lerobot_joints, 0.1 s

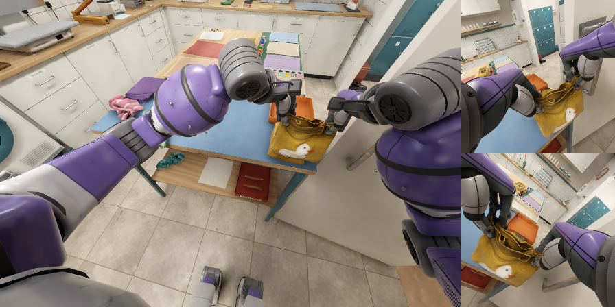R joints 55 32 -24 133 23 -112 41, 463 -174 221, 14 -4 -99, 99 -7 15, 2, tips 15 35 126, 20 52 126, 3 52 126, -12 47 122. L joints 72 22 -52 116 40 -80 59, 472 -69 221, 1 -39 -92, -94 31 -14, 2, tips 14 -36 125, 22 -52 126, 4 -55 127, -13 -47 122. Torso joints 497. Base. Camera 121 16 501, 58 13 -80, 21 -98 0
{"right_j1.pos": 54.9, "right_j2.pos": 31.5, "right_j3.pos": -24.0, "right_j4.pos": 132.9, "right_j5.pos": 23.2, "right_j6.pos": -112.4, "right_j7.pos": 41.1, "right_grip.pos": 2, "right_thumb_x.pos": 14.7, "right_thumb_y.pos": 35.3, "right_thumb_z.pos": 125.5, "right_index_x.pos": 20.0, "right_index_y.pos": 52.5, "right_index_z.pos": 126.2, "right_middle_x.pos": 3.5, "right_middle_y.pos": 52.3, "right_middle_z.pos": 126.0, "right_ring_x.pos": -12.4, "right_ring_y.pos": 46.5, "right_ring_z.pos": 121.5, "left_j1.pos": 72.1, "left_j2.pos": 21.9, "left_j3.pos": -51.8, "left_j4.pos": 116.3, "left_j5.pos": 40.4, "left_j6.pos": -80.3, "left_j7.pos": 58.7, "left_grip.pos": 2, "left_thumb_x.pos": 13.8, "left_thumb_y.pos": -36.2, "left_thumb_z.pos": 124.9, "left_index_x.pos": 21.7, "left_index_y.pos": -51.5, "left_index_z.pos": 126.0, "left_middle_x.pos": 4.2, "left_middle_y.pos": -54.5, "left_middle_z.pos": 127.0, "left_ring_x.pos": -12.5, "left_ring_y.pos": -47.4, "left_ring_z.pos": 122.0, "t1.pos": 496.8, "forward.pos": 0.0, "left.pos": 0.0, "turn_left.pos": 0.0}

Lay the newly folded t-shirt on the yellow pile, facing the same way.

{"right_j1.pos": 53.6, "right_j2.pos": 33.1, "right_j3.pos": -25.4, "right_j4.pos": 132.8, "right_j5.pos": 23.3, "right_j6.pos": -110.1, "right_j7.pos": 42.5, "right_grip.pos": 0, "right_thumb_x.pos": 17.5, "right_thumb_y.pos": 62.6, "right_thumb_z.pos": 114.7, "right_index_x.pos": 19.5, "right_index_y.pos": 35.4, "right_index_z.pos": 119.5, "right_middle_x.pos": 4.8, "right_middle_y.pos": 44.0, "right_middle_z.pos": 122.0, "right_ring_x.pos": -12.5, "right_ring_y.pos": 46.5, "right_ring_z.pos": 121.5, "left_j1.pos": 70.7, "left_j2.pos": 22.2, "left_j3.pos": -52.5, "left_j4.pos": 116.3, "left_j5.pos": 39.4, "left_j6.pos": -79.0, "left_j7.pos": 58.5, "left_grip.pos": 0, "left_thumb_x.pos": 17.4, "left_thumb_y.pos": -61.1, "left_thumb_z.pos": 115.0, "left_index_x.pos": 20.0, "left_index_y.pos": -36.4, "left_index_z.pos": 119.5, "left_middle_x.pos": 4.6, "left_middle_y.pos": -44.9, "left_middle_z.pos": 121.7, "left_ring_x.pos": -12.5, "left_ring_y.pos": -47.3, "left_ring_z.pos": 121.9, "t1.pos": 496.5, "forward.pos": 0.0, "left.pos": 0.1, "turn_left.pos": 0.0}
